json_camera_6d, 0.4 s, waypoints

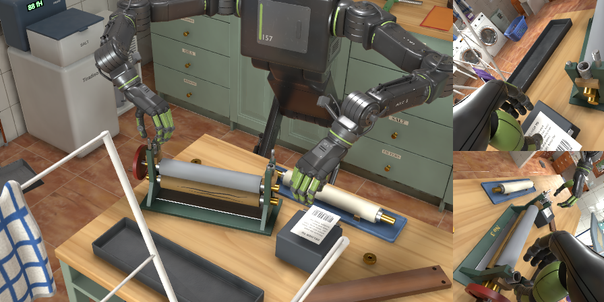R -185 -40 1435, -6 90 43, 96 17 -24, 38, tips 15 20 124, 21 74 125, 4 74 125, -13 75 122, -28 77 109. L 192 91 1302, 0 82 58, 87 -29 40, 39, tips 15 -20 124, 21 -74 125, 4 -74 125, -12 -75 122, -27 -76 109. Base. Camera 1011, 0 -81 -59
{"right": {"position": [-0.185, -0.040, 1.435], "rotation": [0.290, -0.396, 0.871, 0.955, 0.173, -0.239], "gripper": 0.038, "thumb": [0.015, 0.020, 0.124], "index": [0.021, 0.074, 0.125], "middle": [0.004, 0.074, 0.125], "ring": [-0.013, 0.075, 0.122], "little": [-0.028, 0.077, 0.109]}, "left": {"position": [0.192, 0.091, 1.302], "rotation": [-0.497, -0.501, 0.708, 0.867, -0.290, 0.404], "gripper": 0.039, "thumb": [0.015, -0.020, 0.124], "index": [0.021, -0.074, 0.125], "middle": [0.004, -0.074, 0.125], "ring": [-0.012, -0.075, 0.122], "little": [-0.027, -0.076, 0.109]}, "base": [0.000, 0.000, 0.000]}

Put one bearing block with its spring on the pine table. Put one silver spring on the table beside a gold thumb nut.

{"right": {"position": [-0.185, -0.040, 1.436], "rotation": [0.290, -0.396, 0.871, 0.955, 0.174, -0.240], "gripper": 0.038, "thumb": [0.015, 0.020, 0.124], "index": [0.021, 0.073, 0.125], "middle": [0.004, 0.074, 0.125], "ring": [-0.013, 0.075, 0.122], "little": [-0.028, 0.077, 0.109]}, "left": {"position": [0.137, 0.024, 1.329], "rotation": [-0.074, -0.587, 0.806, 0.997, -0.038, 0.064], "gripper": 0.039, "thumb": [0.015, -0.020, 0.124], "index": [0.021, -0.073, 0.125], "middle": [0.004, -0.074, 0.125], "ring": [-0.013, -0.075, 0.122], "little": [-0.027, -0.076, 0.109]}, "base": [0.000, 0.000, 0.000]}
